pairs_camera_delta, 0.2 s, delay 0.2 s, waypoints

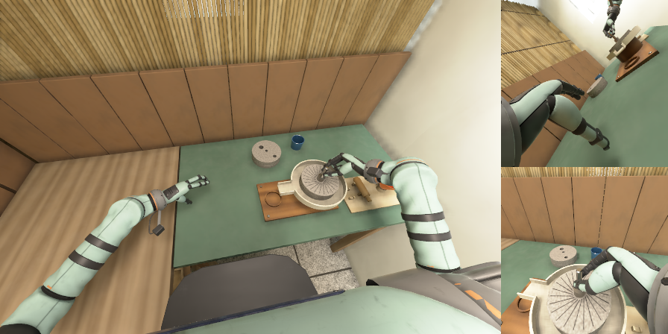R 239 14 563, -70 43 57, 0 -80 60, 0, tips 13 30 105, 13 48 105, 5 38 54. L -182 87 616, 43 18 88, -63 76 15, 81, tips 13 10 103, 18 -89 104, 3 -89 105. Base. Camera 613, 1 -59 -81

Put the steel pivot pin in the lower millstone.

R: position x=+0 y=+6 z=+9 grip=-1 thumb thumb_x=+0 thumb_y=+6 thumb_z=-1 index index_x=+1 index_y=-6 index_z=-2 middle middle_x=+0 middle_y=+0 middle_z=+0 | L: position x=+0 y=+0 z=+0 thumb thumb_x=+0 thumb_y=+0 thumb_z=+0 | base forward=+0 left=+1 turn_left=+0.0
